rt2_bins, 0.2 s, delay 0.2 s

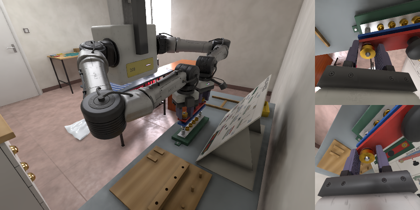R 416 -94 137, 0 0 -100, 56 83 0, 38. L 415 90 137, 0 0 -100, -38 -93 0, 38. Base. Camera 676 -587 472, -56 68 -47, 78 62 -4

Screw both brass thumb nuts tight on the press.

0 128 128 128 128 128 213 152 128 128 128 128 128 213 152 128 128 128
